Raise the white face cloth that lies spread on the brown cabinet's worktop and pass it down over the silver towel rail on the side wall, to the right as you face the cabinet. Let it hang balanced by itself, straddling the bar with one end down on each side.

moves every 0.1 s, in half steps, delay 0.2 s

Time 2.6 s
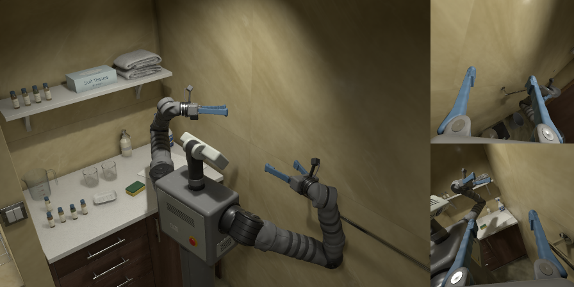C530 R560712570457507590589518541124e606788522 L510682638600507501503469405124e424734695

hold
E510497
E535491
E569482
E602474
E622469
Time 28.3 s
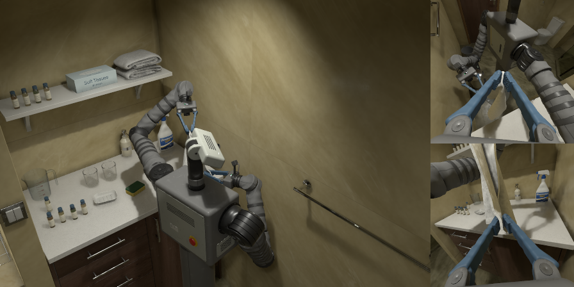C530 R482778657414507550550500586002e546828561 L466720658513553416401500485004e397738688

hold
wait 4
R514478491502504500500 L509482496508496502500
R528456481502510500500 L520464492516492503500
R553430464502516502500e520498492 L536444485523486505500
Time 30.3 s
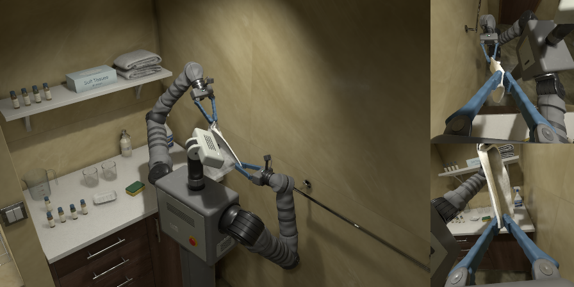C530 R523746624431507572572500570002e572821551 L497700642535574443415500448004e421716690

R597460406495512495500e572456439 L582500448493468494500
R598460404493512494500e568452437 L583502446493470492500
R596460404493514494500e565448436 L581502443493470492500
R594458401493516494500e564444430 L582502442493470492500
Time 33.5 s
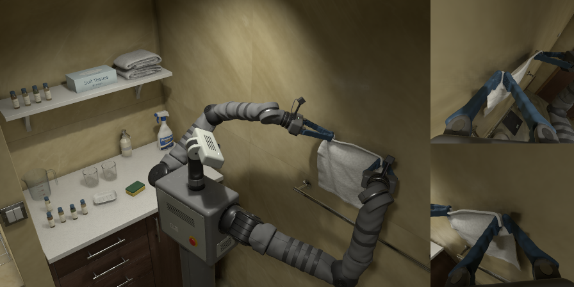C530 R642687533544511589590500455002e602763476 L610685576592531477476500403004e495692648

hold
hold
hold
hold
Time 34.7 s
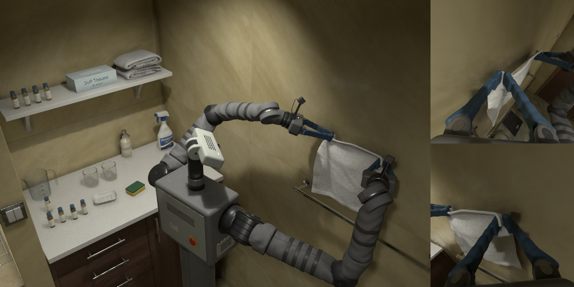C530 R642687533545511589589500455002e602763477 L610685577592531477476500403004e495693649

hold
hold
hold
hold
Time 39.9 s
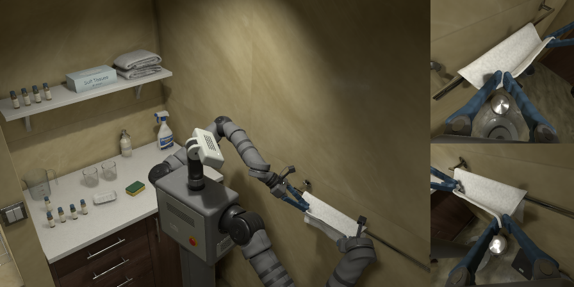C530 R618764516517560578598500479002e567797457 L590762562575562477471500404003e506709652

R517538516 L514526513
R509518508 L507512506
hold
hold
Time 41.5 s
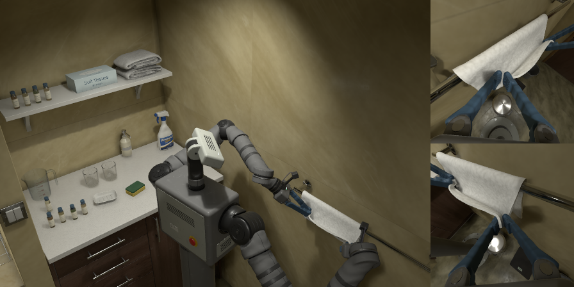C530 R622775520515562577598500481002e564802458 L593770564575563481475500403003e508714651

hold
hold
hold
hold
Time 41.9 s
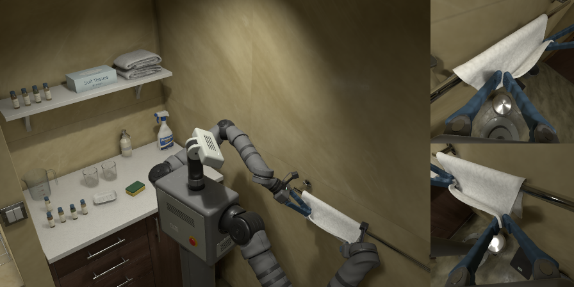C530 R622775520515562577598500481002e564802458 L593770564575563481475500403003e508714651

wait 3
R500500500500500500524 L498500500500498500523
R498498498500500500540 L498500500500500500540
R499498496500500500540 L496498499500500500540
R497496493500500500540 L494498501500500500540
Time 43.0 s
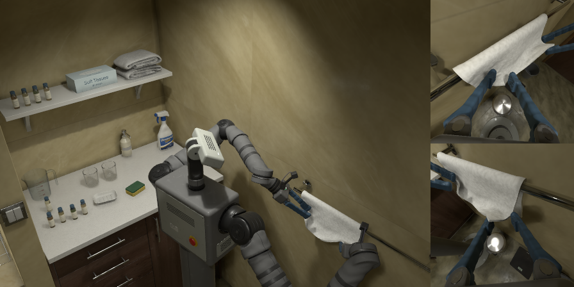C530 R622774519515562577598500481042e564801458 L592769564575563481475500403043e508713651

R467460432 L438468491e475460503
R463454425e465456452 L433464490
R465454423e460450447 L433464490
R466456429e454448447 L437466491
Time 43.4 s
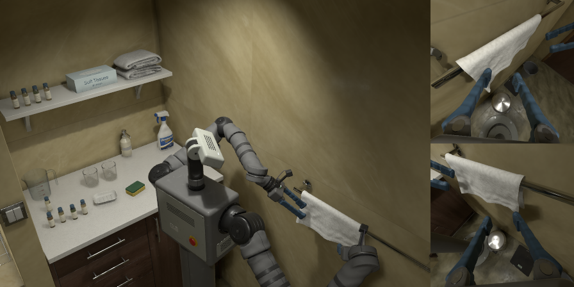C530 R618770511515562577598500481051e561798454 L585766563575563481475500403053e506709652

R473466445e462458459 L450474494
R480476461e473470472 L464480497
R490486478e486484487 L480490496
R496494489
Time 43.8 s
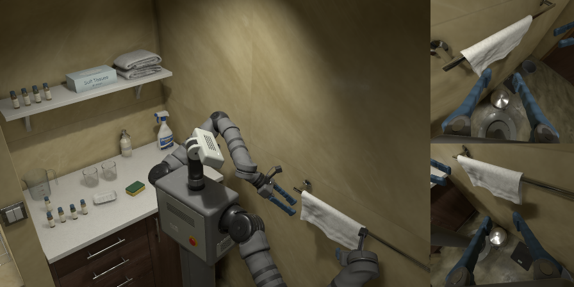C530 R612762499515562577598500481051e554790445 L575760562575563481475500403053e501703653

hold
hold
L500500500
hold
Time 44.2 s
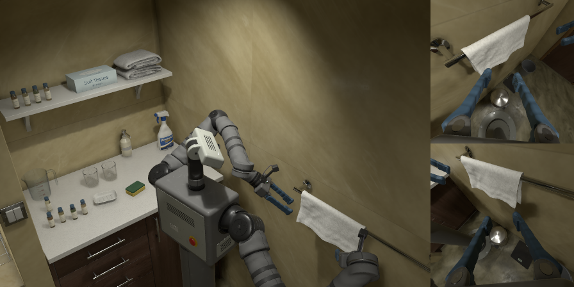C530 R611760496515562577598500481051e553788444 L572759562575563481475500403053e500701653

hold
hold
hold
hold
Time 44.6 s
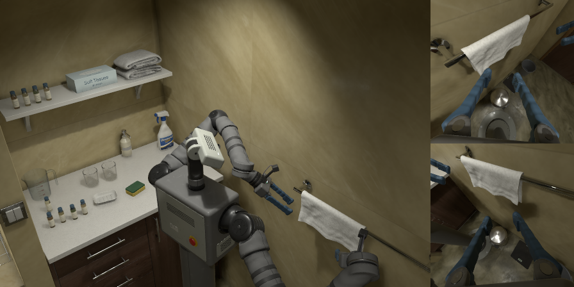C530 R611761496515562577598500481051e553788444 L572759562575563481475500403053e500701653

hold
hold
hold
hold
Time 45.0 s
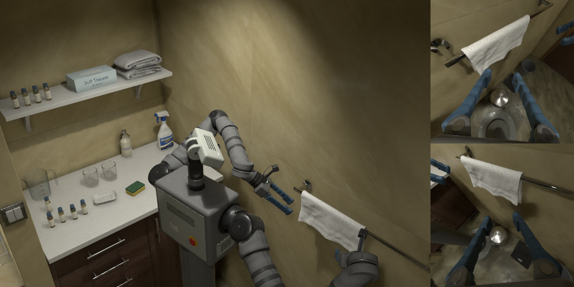C530 R611761496515562577598500481051e553788444 L572759562575563481475500403053e500701653

hold
hold
hold
hold
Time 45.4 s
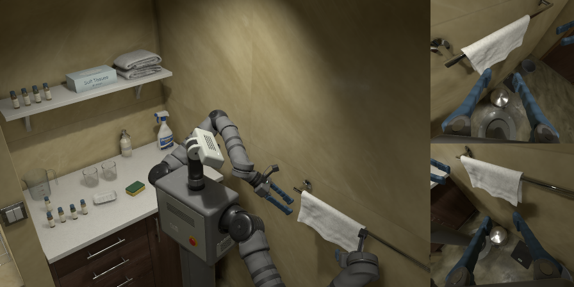C530 R611761496515562577598500481051e553788444 L572759562575563481475500403053e500701653

hold
hold
hold
hold
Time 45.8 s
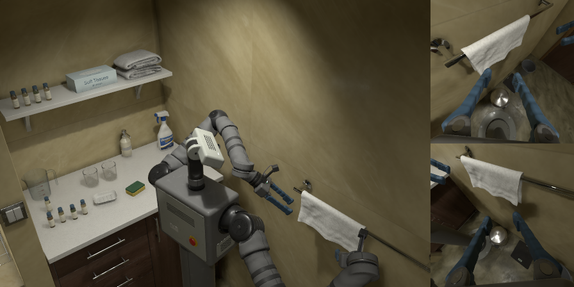C530 R611761496515562577598500481051e553788444 L572759562575563481475500403053e500701653

hold
hold
hold
hold
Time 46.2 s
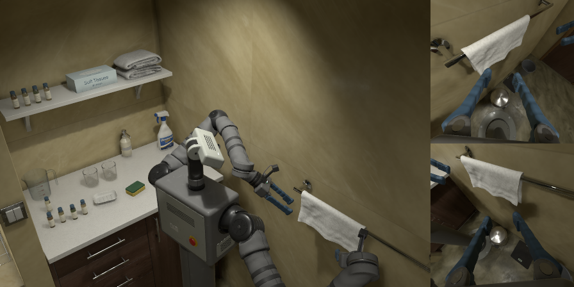C530 R611761496515562577598500481051e553788444 L572759562575563481475500403053e500701653

hold
hold
hold
hold
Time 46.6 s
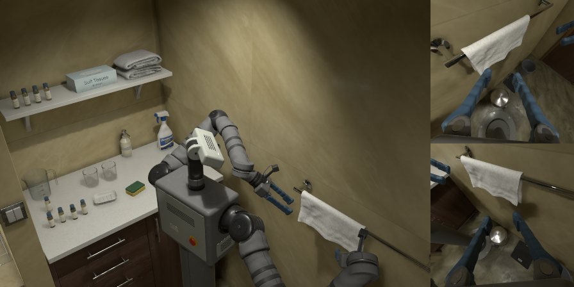C530 R611761496515562577598500481051e553788444 L572759562575563481475500403053e500701653

done
